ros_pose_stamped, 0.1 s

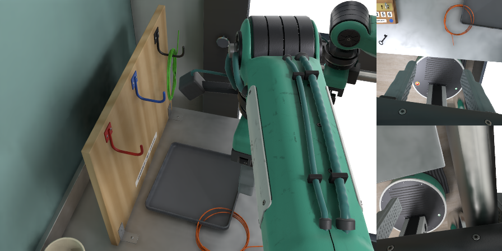R 483 -312 980, -1 0 -100, 0 -100 0, 110. L 575 79 1208, 3 0 -100, -2 -100 -1, 62. Camera 530 455 1728, 23 -61 -76, -94 -33 -2
right_pose: {position: {x: 0.4831, y: -0.3123, z: 0.9796}, orientation: {x: -1.000, y: -0.001, z: 0.003, w: 0.001}}
right_gripper: {position: 0.1100}
left_pose: {position: {x: 0.5754, y: 0.0793, z: 1.2082}, orientation: {x: -1.000, y: 0.012, z: -0.013, w: 0.003}}
left_gripper: {position: 0.0619}

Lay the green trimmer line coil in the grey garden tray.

right_pose: {position: {x: 0.4834, y: -0.3102, z: 0.9802}, orientation: {x: -1.000, y: -0.002, z: 0.002, w: 0.000}}
left_pose: {position: {x: 0.5879, y: 0.0651, z: 1.2032}, orientation: {x: -0.997, y: 0.050, z: -0.055, w: 0.004}}
left_gripper: {position: 0.0595}
